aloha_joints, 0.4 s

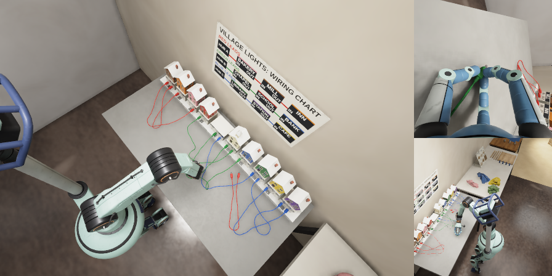R joints 14 46 113 -129 -62 71, 341 81 27, -26 76 -60, 72 57 41, 9, tips 0 -15 144, 8 4 142, -10 8 144. Torso joints 285. Base. Camera 262 -276 1247, 27 23 -93, 74 -67 5
[0.241, 0.806, 1.971, -2.248, -1.090, 1.247, 0.06, 0.000, -0.015, 0.144, 0.008, 0.004, 0.142, -0.010, 0.008, 0.144, 0.285, 0.000, 0.000, 0.000]

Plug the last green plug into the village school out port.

[0.243, 0.751, 1.991, -2.263, -1.113, 1.276, 0.08, 0.000, -0.014, 0.144, 0.012, 0.007, 0.145, -0.011, 0.006, 0.145, 0.285, 0.000, 0.000, 0.000]
